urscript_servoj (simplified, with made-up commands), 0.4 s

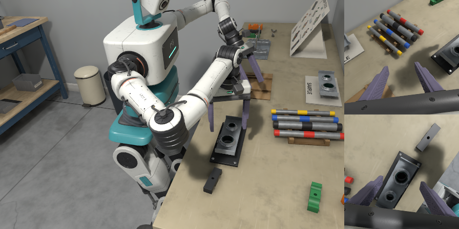R joints 86 49 -74 120 -86 103 145, 383 -196 969, 1 -1 -100, -96 -27 0, 100. L joints 103 52 -101 130 -112 59 51, 461 98 978, 48 -35 -80, -58 -81 0, 70. Torso joints 345. Base. Camera 453 -966 1584, -27 77 -58, 96 26 -10
right: servoj([1.4998, 0.8600, -1.2858, 2.0923, -1.5022, 1.8001, 2.5272])
right: rq_move(56)
left: servoj([1.8005, 0.9115, -1.7599, 2.2768, -1.9490, 1.0247, 0.8868])
left: rq_move(116)
set_torso([0.345])
set_base([0.000, 0.000, 0.0000])

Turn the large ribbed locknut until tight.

right: servoj([1.5866, 0.8753, -1.3400, 2.1109, -1.4746, 1.7873, 1.9575])
left: servoj([1.8120, 0.9115, -1.7524, 2.2746, -1.9282, 1.0310, 0.8790])
set_torso([0.339])
set_base([0.000, 0.000, 0.0002])
